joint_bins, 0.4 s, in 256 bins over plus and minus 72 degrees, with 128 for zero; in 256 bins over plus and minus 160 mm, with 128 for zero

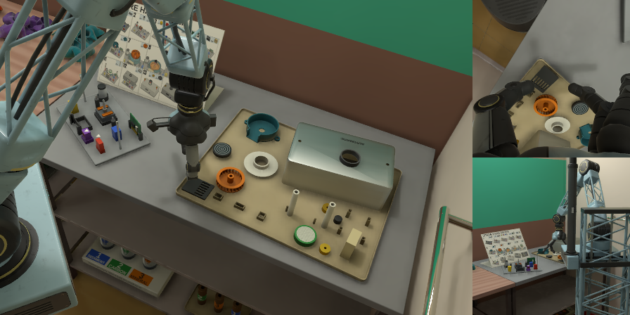R joints 2 31 30 126 -30 31 -25, 523 200 942, -2 -1 -100, 24 97 -2, 63, tips 0 -44 169, 30 124 157, 0 43 172, -30 125 157. Torso joints 551. Base. Camera 196 -561 1823, 37 59 -72, 89 -44 9

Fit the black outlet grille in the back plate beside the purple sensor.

134 130 134 128 121 130 105 106 128 129 127 128 128 128 128 128 128 128 128 128 128 128 128 128
